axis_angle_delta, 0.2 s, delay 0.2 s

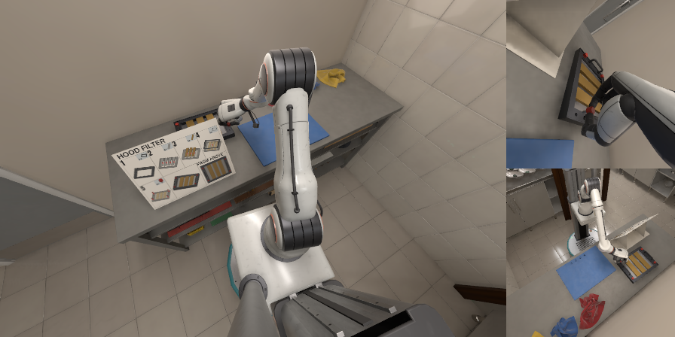R 724 54 921, 41 3 -91, 16 98 10, 4, tips 24 48 154, 26 82 156, 9 64 89, -14 61 80, -31 59 72. Base. Camera 6 136 1640, 47 -15 -87, -31 -95 0

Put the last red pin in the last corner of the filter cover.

position: 0.1 0.1 -1.4; rotation: 0.46 -0.88 -0.12 0.8; gripper: 0.0; thumb: 0.2 1.5 -0.7; index: 0.3 -1.4 -0.7; middle: 0.0 0.0 0.0; ring: 0.0 0.0 0.0; little: 0.1 0.0 0.1
base: 0.0 0.0 0.0
